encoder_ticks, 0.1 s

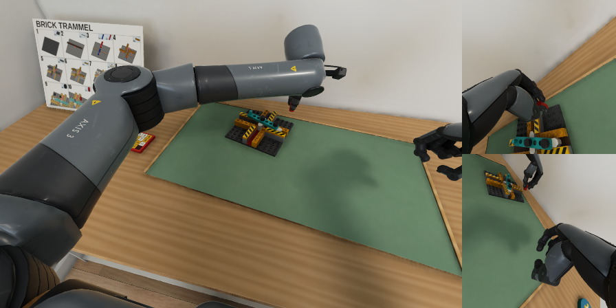R joints 26 121 -25 128 114 -37 4, 500 -334 123, 0 0 -100, 90 44 0, 8, tips 17 29 108, 25 63 109, 6 44 75, -13 40 66. L joints 87 30 -74 78 57 -72 68, 704 -40 105, 1 1 -100, -100 5 -1, 8, tips 17 -33 123, 24 -57 124, 6 -57 125, -13 -41 59. Torso joints 503. Base. Camera 127 19 457, 66 16 -73, 24 -97 0
2341,3426,1760,3503,3341,1622,2092,8,17,29,108,25,63,109,6,44,75,-13,40,66,3041,2392,1203,2934,2698,1224,2817,8,17,-33,123,24,-57,124,6,-57,125,-13,-41,59,503,0,0,2048

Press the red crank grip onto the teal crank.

2342,3424,1753,3505,3333,1625,2095,8,17,30,108,25,63,109,6,44,74,-13,40,66,3006,2497,1211,3038,2689,1207,2847,0,17,-41,121,24,-54,124,6,-52,123,-13,-42,58,506,0,0,2048
